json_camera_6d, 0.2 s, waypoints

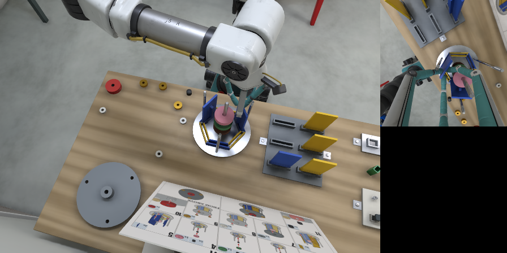R 142 -58 709, 9 40 91, -96 28 -3, 11, tips 0 -8 199, 12 7 199, -12 7 200. Camera 738, -3 -41 -91
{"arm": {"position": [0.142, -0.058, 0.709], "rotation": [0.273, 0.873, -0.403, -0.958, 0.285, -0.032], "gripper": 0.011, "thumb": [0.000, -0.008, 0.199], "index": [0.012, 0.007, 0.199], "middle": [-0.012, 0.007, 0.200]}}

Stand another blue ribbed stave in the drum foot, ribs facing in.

{"arm": {"position": [0.142, -0.059, 0.706], "rotation": [0.273, 0.873, -0.404, -0.958, 0.285, -0.032], "gripper": 0.012, "thumb": [0.000, -0.010, 0.199], "index": [0.013, 0.006, 0.199], "middle": [-0.013, 0.006, 0.200]}}
